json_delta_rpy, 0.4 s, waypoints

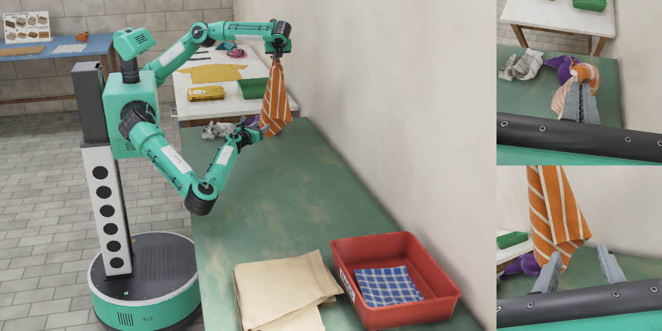R 594 -70 185, 73 68 6, 68 -73 1, 49. L 689 92 442, 4 74 -67, 100 -6 0, 2. Base. Camera 226 -1994 968, 14 88 -45, 99 -17 -3

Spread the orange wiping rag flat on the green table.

{"right": {"position": {"x": -0.4, "y": 42.5, "z": -1.4}, "rotation": {"roll": 0.2, "pitch": -0.5, "yaw": -15.1}, "grip": 0.41}, "left": {"position": {"x": -0.1, "y": 0.0, "z": 0.1}, "grip": 0.00}}
